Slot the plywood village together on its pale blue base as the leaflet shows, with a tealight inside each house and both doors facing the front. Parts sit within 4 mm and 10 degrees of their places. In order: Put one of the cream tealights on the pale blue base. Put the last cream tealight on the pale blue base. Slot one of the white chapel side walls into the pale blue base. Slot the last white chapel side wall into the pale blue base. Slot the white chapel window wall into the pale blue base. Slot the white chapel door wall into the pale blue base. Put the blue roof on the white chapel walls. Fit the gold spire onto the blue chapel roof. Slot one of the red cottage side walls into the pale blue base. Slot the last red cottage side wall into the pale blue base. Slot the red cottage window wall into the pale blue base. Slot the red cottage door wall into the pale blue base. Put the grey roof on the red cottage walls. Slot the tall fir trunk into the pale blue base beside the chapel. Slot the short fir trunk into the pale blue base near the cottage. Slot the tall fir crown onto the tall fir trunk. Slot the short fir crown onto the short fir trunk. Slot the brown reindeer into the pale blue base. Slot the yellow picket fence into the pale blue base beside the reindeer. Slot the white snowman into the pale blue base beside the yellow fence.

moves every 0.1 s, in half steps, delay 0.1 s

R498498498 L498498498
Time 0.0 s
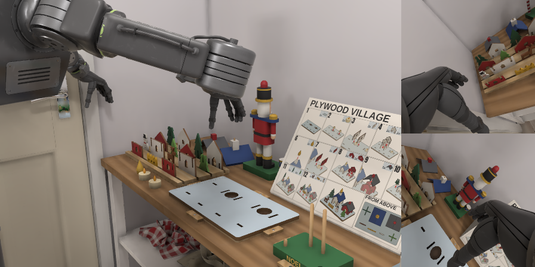C516 R513578545500600500565500576080t513490603i518589604m503590605r489590602l476588586e511529452 L411577622500600500435500424080t513510603i518411604m503410605r489410602l476412586e329556578

B500497494
B501490479
R501500496 L501498496 B502481461
B502475449
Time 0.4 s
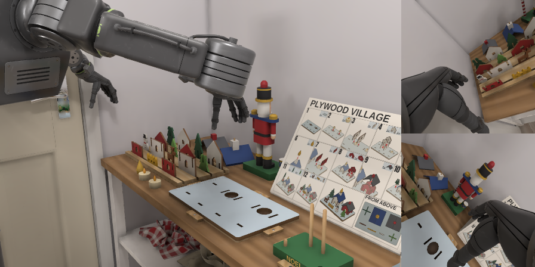C516 R517577539500600499569500573080t513490603i518589604m503590605r489590602l476588586e511529447 L418577621500600499431500427080t513510603i518411604m503410605r489410602l476412586e333556578

B501474446
B501476451
B501483465
B501493483
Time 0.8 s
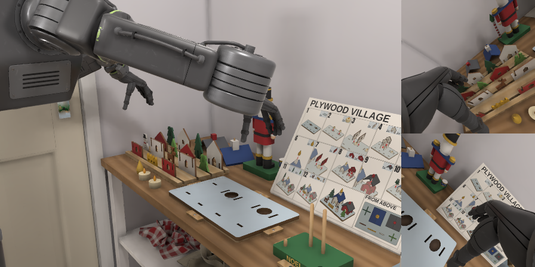C516 R535578509499600500579500561080t513490603i518589604m503590605r489590602l476588586e513529421 L449576605499600500421500439080t513510603i518411604m503410605r489410602l476412586e357556578

B501500490
B502502481
B503502464
B505502450
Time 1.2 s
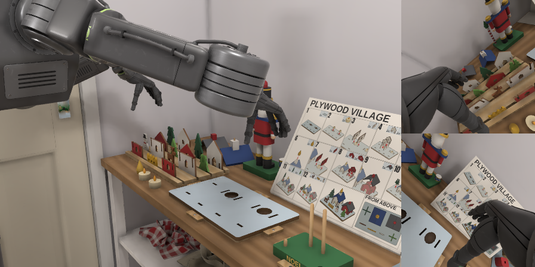C516 R536577503500600500582500557080t513490603i518589604m503590605r489590602l476588586e512529415 L456577604500600499418500443080t513510603i518411604m503410605r489410602l476412586e364556580

B506502440
B506502434
B506502431
B506503433
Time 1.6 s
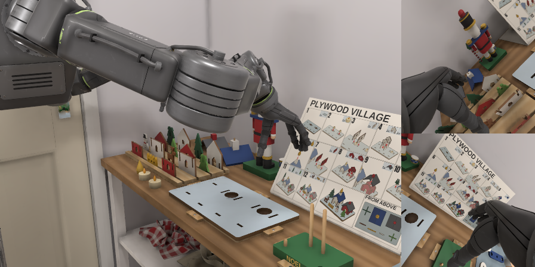C516 R542578478500600500591500540080t513490603i518589604m503590605r489590602l476588586e501529397 L482577592500600500409500460080t513510603i518411604m503410605r489410602l476412586e386556586

B506503439
B505502448
B504501461
B502501476
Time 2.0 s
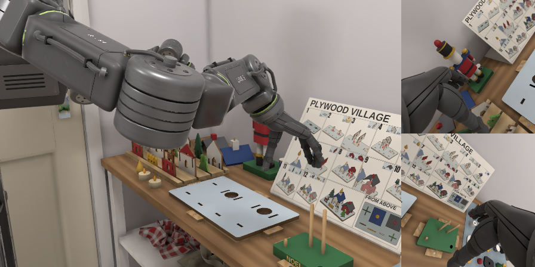C516 R542578455500600500597500524080t513490603i518589604m503590605r489590602l476588586e487529382 L503577578500600500403500476080t513510603i518411604m503410605r489410602l476412586e409556588

B501501490
hold
hold
hold
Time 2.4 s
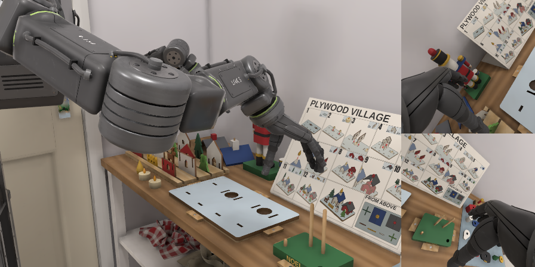C516 R541578451500600500598500521080t513490603i518589604m503590605r489590602l476588586e483529378 L506577575500600500402500479080t513510603i518411604m503410605r489410602l476412586e414556589

hold
hold
hold
hold
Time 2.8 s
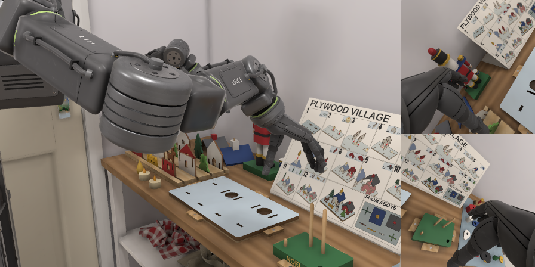C516 R542578451500600500598500521080t513490603i518589604m503590605r489590602l476588586e483529378 L506577575500600500402500479080t513510603i518411604m503410605r489410602l476412586e414556589

hold
Lr500502500
Li501500500m501500500r500521501l501508504
Li502500500r501546487l503534504
Lm502500500r502551465l506553486
Lr502535454l505545465
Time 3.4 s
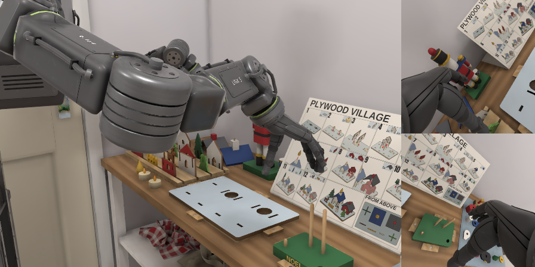C516 R542578451500600500598500521080t513490603i518589604m503590605r489590602l476588586e483529378 L506577575500600500402500479080t513510603i519411604m504410605r490444598l478433592e414556589

Ll503523463
Lr501502488l500503477
Lr500500498l500500493
R498496498 L492498501t500497501i500506501m500503500r500499498l500499496
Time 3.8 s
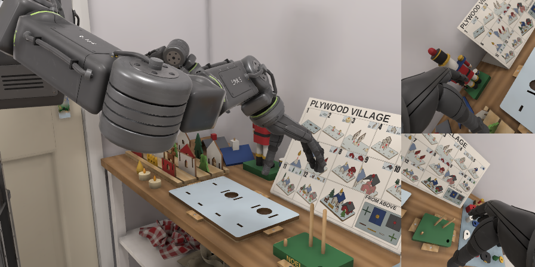C516 R542578451500600500598500521080t513490603i518589604m503590605r489590602l476588586e483529378 L506577575500600500402500479080t513511603i520411604m505410605r492467558l482468553e414556589

R498484490 L468494505500494500500t500491501i500512501m500509500e471474525
R499472478 L437492514500488500500t500489501i500514501m500512500e441442549
R500460462 L402500521500482500500t500489500i500505500m500512500r500500499e405400569
R500454449 L378510525500478500500t500496500i500504500m500505500e382384562
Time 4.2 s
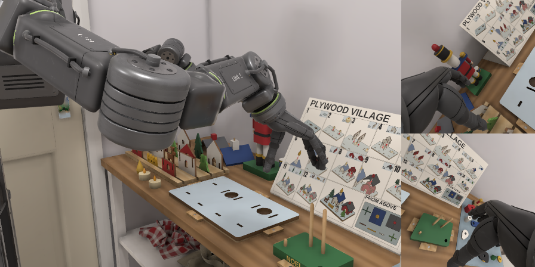C516 R542575449500600500598500521080t513490603i518589604m503590605r489590602l476588586e483528377 L501576576500600500403500475066t513501605i520424606m505420605r492466556l482467551e410553592

R501450441 L366518522500478500500t500495500m500504500e372396538
R503448437 L364522521498478500500t500495500i500504500m500503500l501500499e364440498
R502450435 L362524521498476500500t500497500i500501500m500502500e356486457
R504450435 L362526525500474502500t500495500i500502500m500503500e349518424
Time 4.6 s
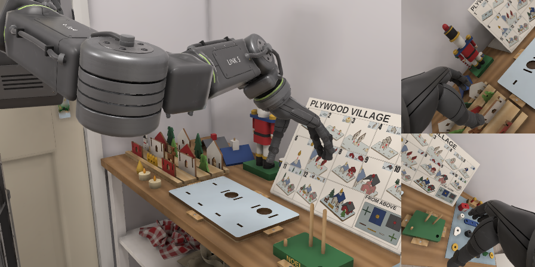C516 R542566438500600500598500521080t513490603i518589604m503590605r489590602l476588586e477521370 L476580580501600499408501461055t513494604i520427605m505426605r492466555l482467550e382537596

R502448435 L363532531502472502500t500501500i500499500m500501500e353528399
R502448435 L373542529503472504500t500501500m500499500e370528390
R502448435 L398560524i500499500m500499500e400534390
R505448437 L428576517502488502500e433534405
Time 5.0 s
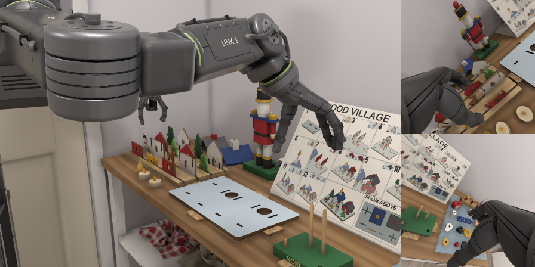C516 R543559429500600500598500521080t513490603i518589604m503590605r489590602l476588586e473517366 L458585584501600499414500450055t513494605i520426606m505427605r492466555l483467550e364541584

R505450437 L457584511e467534430
R505450437 L479586505e487530455
R503450437 L490586502
R503450437 L496584501
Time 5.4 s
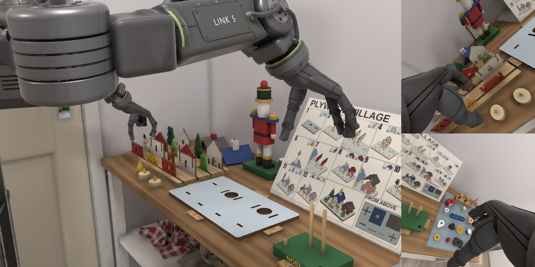C516 R544550418500600500598500521080t513490603i518589604m503590605r489590602l476588586e468512361 L451599586500600500415500447056t513495605i520426606m505426605r492466555l483467550e356546571

R501454437 L496582501
R501462441 L498582500
R501486451 L498578498
R501504465 L500568498
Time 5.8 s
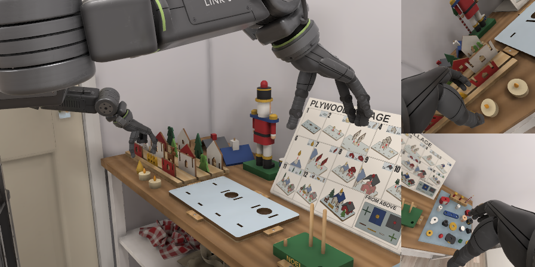C516 R545544408500600500598500521080t513490603i518589604m503590605r489590602l476588586e463509359 L451613586500600500415500447056t513495605i520426606m505426605r492466555l483467550e358551567

R499510480 L498546498
R499508492 L498524500
hold
hold
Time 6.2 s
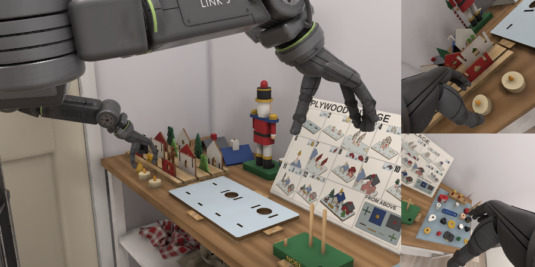C516 R545545404500600500598500521080t513490603i518589604m503590605r489590602l476588586e460508358 L451620586500600500415500447056t513495605i520426606m505426605r492466555l483467550e359555564

hold
R498498500
hold
R496496501 L498498500
L496498503
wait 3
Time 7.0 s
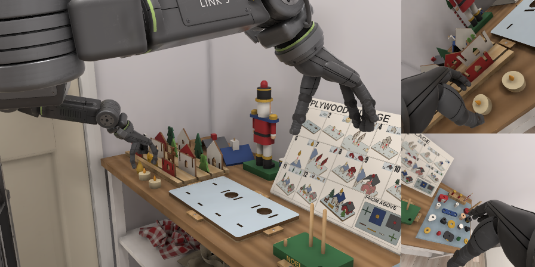C516 R545545404500600500598500521080t513490603i518589604m503590605r489590602l476588586e460508358 L451620586500600500415500447056t513495605i520426606m505426605r492466555l483467550e359555564

L498502500
L500516500
L500532498
L500542498
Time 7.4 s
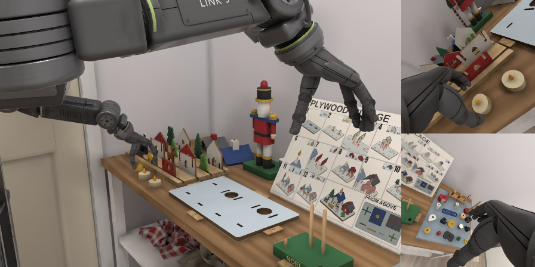C516 R545545404500600500598500521080t513490603i518589604m503590605r489590602l476588586e460508358 L451622586500600500415500447056t513495605i520426606m505426605r492466555l483467550e359555564

L498542500
L498530500500500502500
hold
hold
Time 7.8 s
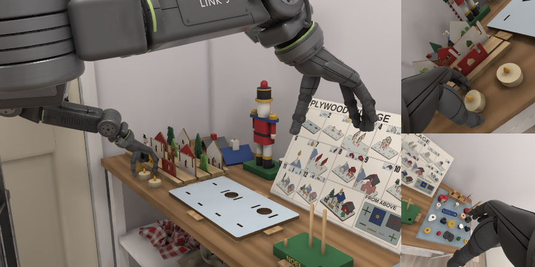C516 R545545404500600500598500521080t513490603i518589604m503590605r489590602l476588586e460508358 L451628586500600500415500447056t513495605i520426606m505426605r492466555l483467550e361558562

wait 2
Lt500497500i500502500m500503500
L498500500t500495500i500504500m500505500
Lm500505500
Lt500495500i500504500m500505500
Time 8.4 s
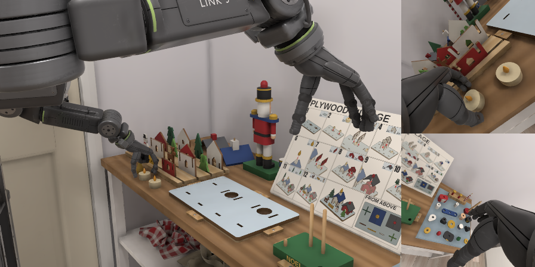C516 R545545404500600500598500521080t513490603i518589604m503590605r489590602l476588586e460508358 L451628586499600500415500447050t513492605i520429605m505430605r492466555l483467550e362558562

Lt500496500i500505500m500505500
Lt500496500m500505500
Lt500496500i500505500m500505500
Lt500496500i500505500m500505500
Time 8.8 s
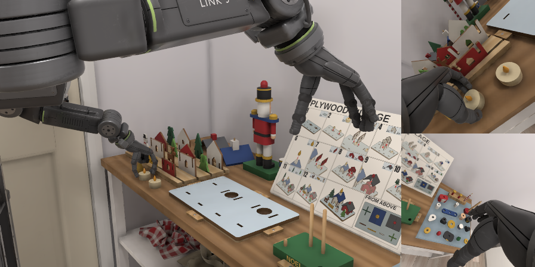C516 R545545404500600500598500521080t513490603i518589604m503590605r489590602l476588586e460508358 L451628586499600500415500447039t513487605i520434606m505436605r492466555l483467550e361558562

Lt500496500i500505500m500505500
Lt500496500i500506500m500505500
Lt500501500i500506500m500500499
Li500503500m500499500
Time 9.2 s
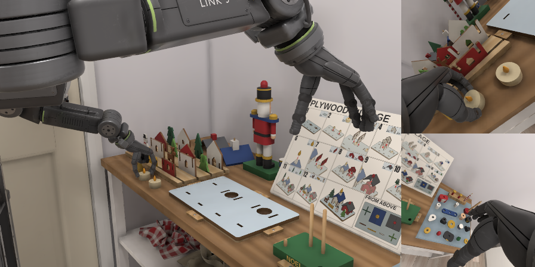C516 R545545404500600500598500521080t513490603i518589604m503590605r489590602l476588586e460508358 L451628586499600500415500447033t513485605i520439606m505439606r492466555l483467550e361558562

Lt500493499i500502499m500503499
Lt501486498i500503499m500506499r500500498l500500498
L498498500t501488498m500505499
L498488500i499504499m500505498r500500497
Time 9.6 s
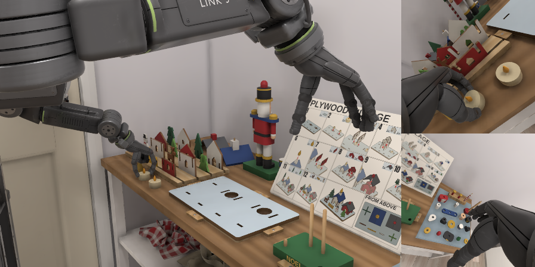C516 R545545404500600500598500521080t513490603i518589604m503590605r489590602l476588586e460508358 L451628586499600500415500447031t513484605i520440605m505439605r492466554l482467548e361558562

L498478500t500489498i499505499m500506498l500500498
L498464500r500500498
L500456500r500500498l501500498
L500464500t501488498i500506499r500500498l501499498
